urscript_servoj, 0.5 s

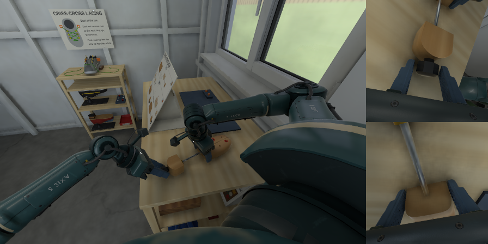R joints 70 73 -86 128 -111 94 -27, 330 -343 778, -3 -26 -97, 99 -14 0, 69. L joints 63 5 -79 83 -86 64 -23, 357 -171 787, -33 -60 -73, -94 13 31, 43. Torso joints 291. Base. Head -39 39. Camera 95 -53 1230, 60 -49 -63, -63 -78 0
servoj([1.2134, 1.2820, -1.5024, 2.2254, -1.9433, 1.6490, -0.4703]) # right
rq_move(95) # right
servoj([1.0962, 0.0917, -1.3846, 1.4555, -1.5011, 1.1152, -0.4042]) # left
rq_move(156) # left
set_torso([0.291])
set_base([0.000, 0.000, 0.0000])
set_head([-0.6789, 0.6820])

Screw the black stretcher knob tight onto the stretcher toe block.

servoj([1.2064, 1.2858, -1.5064, 2.2213, -1.9470, 1.6324, -0.4747]) # right
rq_move(117) # right
servoj([1.1014, 0.0981, -1.3993, 1.4866, -1.5434, 1.0887, -0.3890]) # left
rq_move(193) # left
set_base([0.000, 0.000, 0.0004])
